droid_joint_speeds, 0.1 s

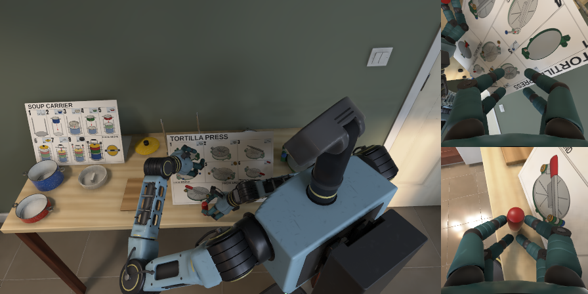R joints 33 16 -75 100 11 -55 127, 433 113 39, 50 50 -71, 71 -71 0, 25, tips 18 -19 131, 19 23 131, -19 10 131, -19 -9 131. L joints 33 48 -28 114 80 -64 -138, 516 110 255, 38 -70 -60, 91 19 36, 30, tips 18 23 131, 19 -23 131, -19 -23 131, -19 23 131. Torso joints 739. Base. Camera -194 399 1080, 61 -35 -71, -52 -85 -4

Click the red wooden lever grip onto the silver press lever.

[0.00, 0.00, 0.00, 0.00, 0.00, 0.00, 0.00, 0.78, 0.000, 0.000, 0.000, 0.000, 0.000, 0.000, 0.000, -0.019, 0.000, 0.000, 0.014, 0.000, 0.00, 0.00, 0.00, 0.00, 0.00, 0.00, 0.00, 0.73, 0.000, 0.000, 0.000, 0.000, 0.000, 0.000, 0.000, 0.000, 0.000, 0.000, 0.000, 0.000, 0.000, 0.000, 0.000, 0.00]
